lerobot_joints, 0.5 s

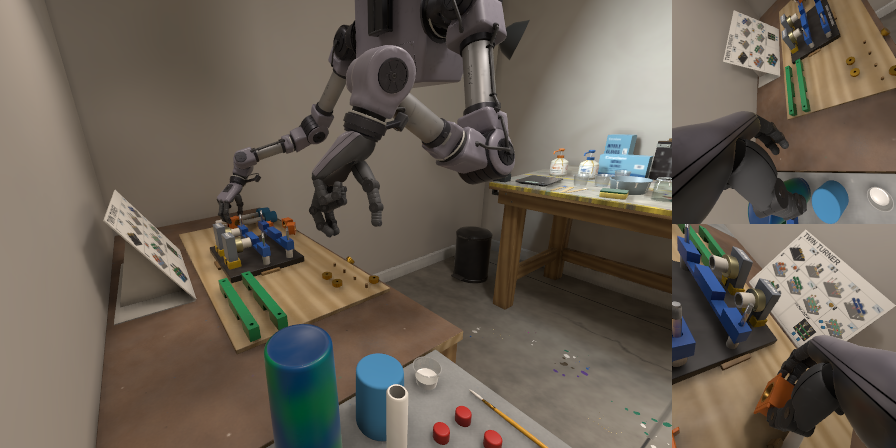R joints 3 38 69 68 -50 -52, 434 -521 91, -1 -1 -100, 91 42 -1, 37, tips 15 20 124, 23 74 125, 5 71 125, -12 42 56, -28 40 51. L joints 9 20 119 31 -103 -49, 449 343 298, 4 37 -93, -52 80 30, 65, tips 15 -7 125, 24 -86 125, 5 -87 125, -11 -40 66, -27 -37 60. Torso joints 796. Base. Camera 728 750 466, -49 -81 -32, -85 53 -5
{"right_j1.pos": 3.2, "right_j2.pos": 38.5, "right_j3.pos": 68.7, "right_j4.pos": 68.1, "right_j5.pos": -50.2, "right_j6.pos": -51.7, "right_grip.pos": 39, "right_thumb_x.pos": 14.6, "right_thumb_y.pos": 20.0, "right_thumb_z.pos": 124.3, "right_index_x.pos": 22.9, "right_index_y.pos": 73.5, "right_index_z.pos": 125.2, "right_middle_x.pos": 5.0, "right_middle_y.pos": 70.8, "right_middle_z.pos": 125.3, "right_ring_x.pos": -11.7, "right_ring_y.pos": 42.3, "right_ring_z.pos": 55.9, "right_little_x.pos": -27.7, "right_little_y.pos": 39.8, "right_little_z.pos": 50.9, "left_j1.pos": 8.6, "left_j2.pos": 20.3, "left_j3.pos": 118.7, "left_j4.pos": 31.1, "left_j5.pos": -102.8, "left_j6.pos": -49.1, "left_grip.pos": 67, "left_thumb_x.pos": 15.1, "left_thumb_y.pos": -7.1, "left_thumb_z.pos": 124.6, "left_index_x.pos": 24.1, "left_index_y.pos": -86.5, "left_index_z.pos": 125.3, "left_middle_x.pos": 5.0, "left_middle_y.pos": -87.3, "left_middle_z.pos": 125.1, "left_ring_x.pos": -11.3, "left_ring_y.pos": -40.3, "left_ring_z.pos": 66.0, "left_little_x.pos": -27.0, "left_little_y.pos": -37.5, "left_little_z.pos": 59.5, "t1.pos": 796.0, "forward.pos": 0.0, "left.pos": 0.0, "turn_left.pos": 0.0}

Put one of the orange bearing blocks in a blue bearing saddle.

{"right_j1.pos": 2.4, "right_j2.pos": 46.6, "right_j3.pos": 81.0, "right_j4.pos": 77.9, "right_j5.pos": -65.4, "right_j6.pos": -60.1, "right_grip.pos": 23, "right_thumb_x.pos": 16.6, "right_thumb_y.pos": 39.6, "right_thumb_z.pos": 119.8, "right_index_x.pos": 21.9, "right_index_y.pos": 62.8, "right_index_z.pos": 123.7, "right_middle_x.pos": 5.0, "right_middle_y.pos": 63.8, "right_middle_z.pos": 123.3, "right_ring_x.pos": -11.6, "right_ring_y.pos": 42.4, "right_ring_z.pos": 55.9, "right_little_x.pos": -27.3, "right_little_y.pos": 39.4, "right_little_z.pos": 51.1, "left_j1.pos": 8.6, "left_j2.pos": 20.2, "left_j3.pos": 118.6, "left_j4.pos": 31.0, "left_j5.pos": -102.8, "left_j6.pos": -49.1, "left_grip.pos": 67, "left_thumb_x.pos": 15.3, "left_thumb_y.pos": -7.1, "left_thumb_z.pos": 124.5, "left_index_x.pos": 24.5, "left_index_y.pos": -86.3, "left_index_z.pos": 125.6, "left_middle_x.pos": 5.0, "left_middle_y.pos": -87.8, "left_middle_z.pos": 125.2, "left_ring_x.pos": -11.3, "left_ring_y.pos": -40.3, "left_ring_z.pos": 65.3, "left_little_x.pos": -27.1, "left_little_y.pos": -37.2, "left_little_z.pos": 59.8, "t1.pos": 796.1, "forward.pos": 0.0, "left.pos": 0.1, "turn_left.pos": 0.0}
